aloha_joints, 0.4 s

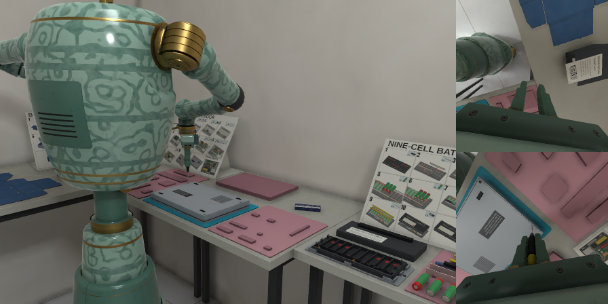R joints 64 7 -91 72 92 -93 151, 440 -1 116, 0 0 -100, 82 58 0, 14. L joints 42 90 -71 131 90 -79 18, 264 387 199, 1 0 -100, 76 65 1, 22. Torso joints 466. Base. Camera -842 -786 506, 88 42 -22, 43 -90 1
[0.733, 1.566, -1.240, 2.284, 1.570, -1.375, 0.319, 0.20, 1.121, 0.119, -1.590, 1.256, 1.601, -1.622, 2.631, 0.12, 0.466, 0.000, 0.000, 0.000]

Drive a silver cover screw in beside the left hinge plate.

[0.733, 1.566, -1.240, 2.284, 1.570, -1.374, 0.319, 0.20, 1.117, 0.124, -1.575, 1.268, 1.599, -1.636, 1.992, 0.00, 0.466, 0.000, 0.000, 0.000]
